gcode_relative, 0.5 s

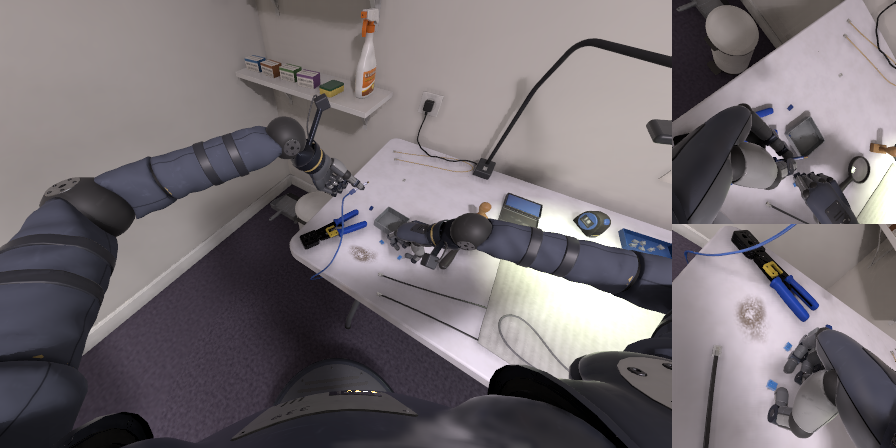R 437 -227 764, -1 0 -100, 81 59 -1, 9, tips 17 29 106, 18 63 107, 6 43 74, -10 40 66, -21 39 59. L 542 -105 936, -27 -83 -49, -72 -17 68, 0, tips 15 -40 124, 16 -53 126, 6 -45 63, -10 -43 56, -22 -42 51. Base. Head -6 52. Camera 125 -8 1319, 62 -6 -78, -10 -100 0

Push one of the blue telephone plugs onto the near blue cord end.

T1 G91 G1 X-0.3 Y-0.1 Z-23.7 A0.0 B0.0 C-0.5 S9.3
T1 M100 (thumb) 0.2 1.5 0.0
T1 M100 (index) 0.2 1.5 0.1
